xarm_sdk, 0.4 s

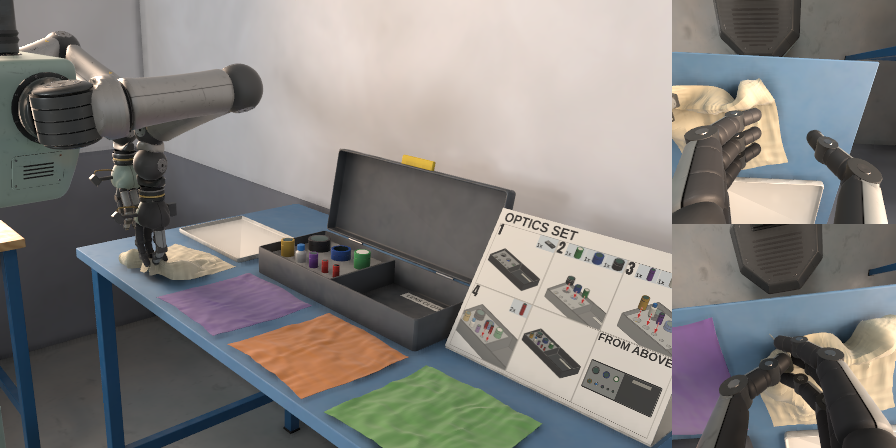R 345 -14 56, -1 0 -100, 8 100 0, 0, tips 0 -2 142, 23 -1 144, 0 14 148, -23 -1 143. L 378 172 106, 0 -1 -100, 8 100 -1, 52, tips 0 36 145, 23 -34 147, 0 -34 146, -23 -34 146. Base. Camera -426 -1441 647, 66 69 -30, 73 -69 2
right.set_servo_cartesian([345.0, -14.3, 56.1, -179.9, -0.3, 175.5])
right.set_gripper_position(0)
right.move_thumb(0.0, -1.9, 142.3)
right.move_index(23.0, -1.4, 143.5)
right.move_middle(0.0, 13.8, 148.3)
right.move_ring(-23.0, -1.3, 143.2)
left.set_servo_cartesian([378.1, 171.7, 106.0, -179.3, -0.1, 175.3])
left.set_gripper_position(351)
left.move_thumb(0.0, 35.7, 144.7)
left.move_index(23.0, -33.9, 146.5)
left.move_middle(0.0, -34.0, 146.5)
left.move_ring(-23.0, -34.3, 146.2)
base.move(0.0, 0.0, 0.0)

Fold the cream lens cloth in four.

right.set_servo_cartesian([315.9, -20.5, 36.3, -179.9, -0.4, 175.6])
right.move_thumb(0.0, 6.8, 137.8)
right.move_index(23.0, -1.5, 143.5)
right.move_middle(0.0, -1.3, 142.8)
right.move_ring(-23.0, -0.8, 143.1)
left.set_servo_cartesian([359.3, 169.2, 103.6, -179.3, -0.2, 175.3])
left.set_gripper_position(352)
left.move_thumb(0.0, 35.9, 144.6)
left.move_middle(0.0, -34.1, 146.5)
left.move_ring(-23.0, -34.7, 146.2)
base.move(-0.1, 0.1, 0.0)
